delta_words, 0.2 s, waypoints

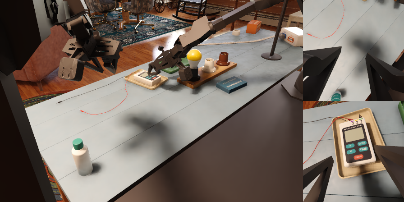R 3 423 874, -53 73 43, 63 0 78, 66. L -134 281 587, 21 88 42, 93 -5 -35, 40. Camera 492, -2 55 84, 100 3 0

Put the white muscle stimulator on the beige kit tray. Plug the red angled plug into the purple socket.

R right 2 up 36 near 18 tipleft 1 close 1 L right 0 close 1
